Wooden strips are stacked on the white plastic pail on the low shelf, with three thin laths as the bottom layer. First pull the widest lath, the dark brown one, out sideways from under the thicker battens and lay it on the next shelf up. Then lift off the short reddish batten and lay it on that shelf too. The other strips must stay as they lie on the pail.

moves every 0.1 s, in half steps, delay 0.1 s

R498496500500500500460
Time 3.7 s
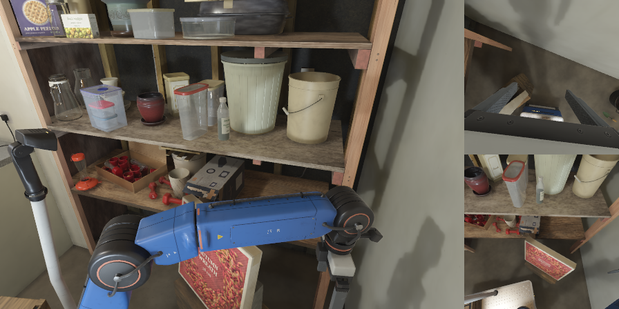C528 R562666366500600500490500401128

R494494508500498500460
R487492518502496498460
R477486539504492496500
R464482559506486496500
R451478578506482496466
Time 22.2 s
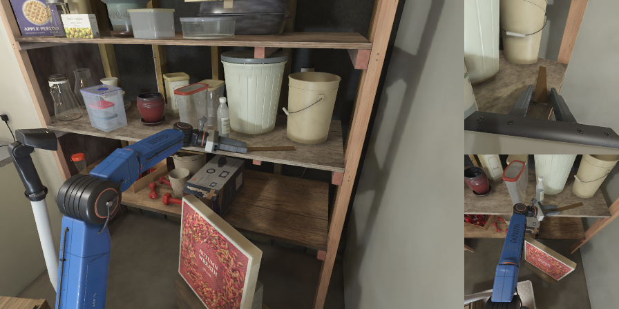C528 R514627511597524503503500400049

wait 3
R494496500
R490492498500500500503
R480486491500500498500
R471482479
R457482463500498494500
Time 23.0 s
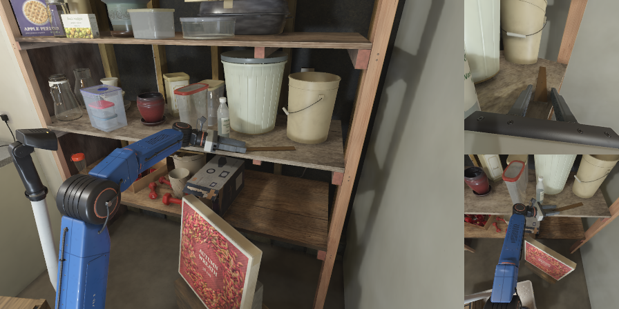C528 R511626510597523503503500400049

R448484450500496492500
R434486436500496490500
R428494432500496488500
R424504437500496488500
R422516453500496490500
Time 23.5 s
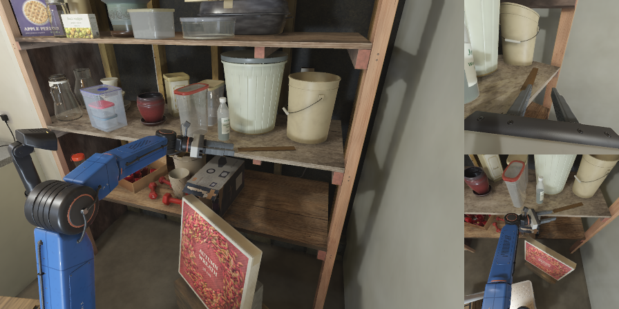C528 R496625495599515506506500400052

R419530475500496492500
R416540495500494494500
R414552513500492496500
R413558523502492498500
R411562529502494498500
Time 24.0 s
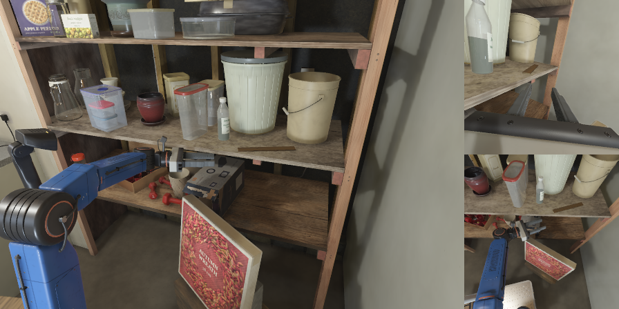C528 R475635493599508512512500401052

R411562531500494498500
R411562531500492498500
R413560531500492498500
R413560531500492496500
R413560533500492496500
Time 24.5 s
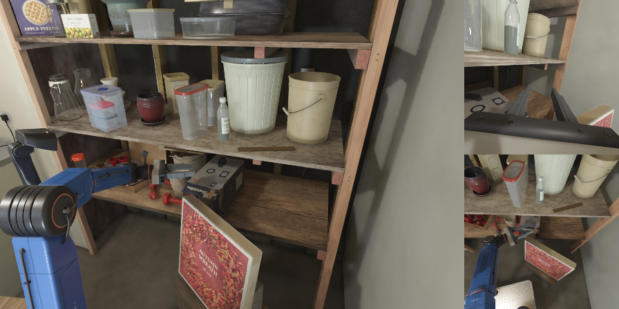C528 R454651500598506518518500402052

R413554539500488498500
R414546547500484500540
R418536559500480500540
R420526571500476500540
R421516581500472500540
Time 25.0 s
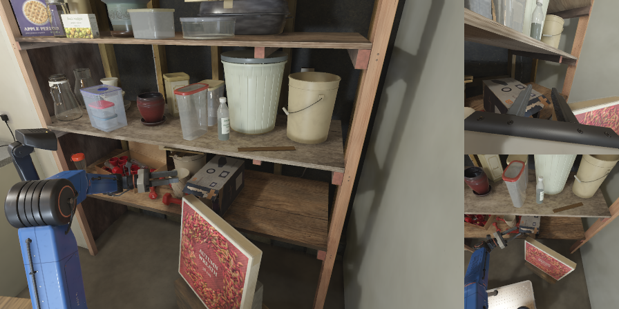C528 R432665512595504530530500405052

R421508589498468502540
R421506593498464502540
R421504595500464502536
R421504595500464502500
R421504595500464500500
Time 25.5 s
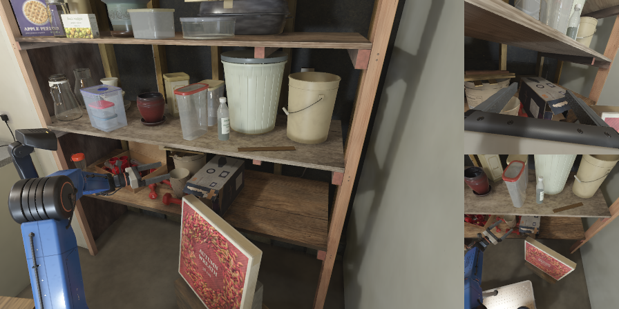C528 R410669538582505557557500418128

R419502593500464500500
R421504593498464502500
R427502596498462502500
R437502598500462502500
R451502600500462500500
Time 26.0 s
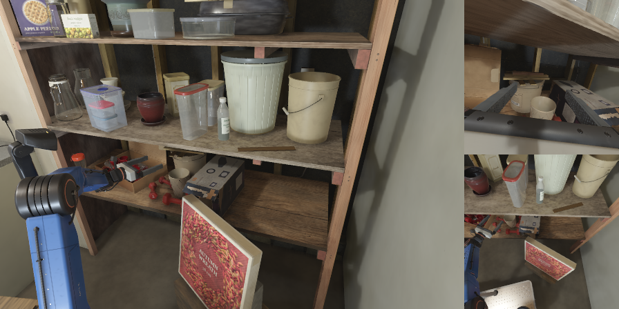C528 R392670560563507577577500437128

R465500603498460500500
R476500607498460502500
R486498610498460502500
R490500610498460500500
R493496604498460500500
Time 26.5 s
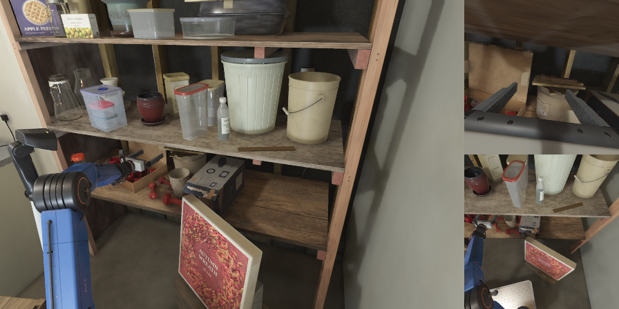C528 R383672590531509595595500469128

R495498588500466500500
R498498570500472500500
R496496548500480500500
R499494530500488500500
R500494512500494500500
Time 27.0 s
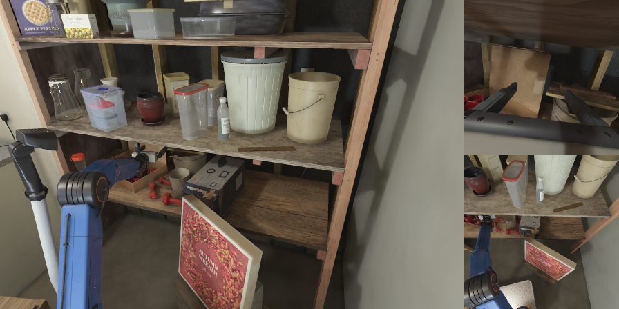C528 R381673609509510599600500491128

hold
R500492498
hold
R500496502
R502498514
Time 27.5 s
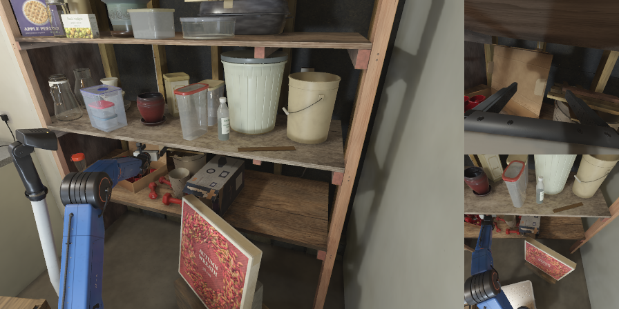C528 R381673610506510599600500494128

R503500532
R504504558
R507504576
R507506578
R506502570
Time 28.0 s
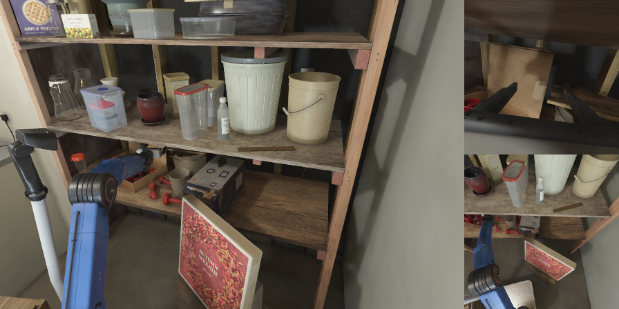C528 R383674624506511599600500494128

R502502556
R503500544
R499498530
R499498520
R498496510
